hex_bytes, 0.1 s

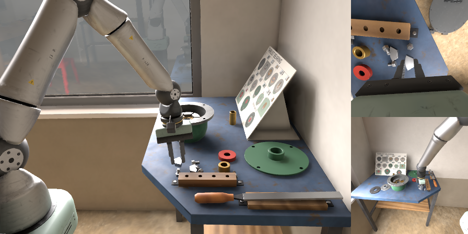R -20 518 815, 8 99 -8, -99 7 -9, 23. Camera 553, -2 41 91, 100 5 0

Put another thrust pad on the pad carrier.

77F7DA7427D67EE945FFF
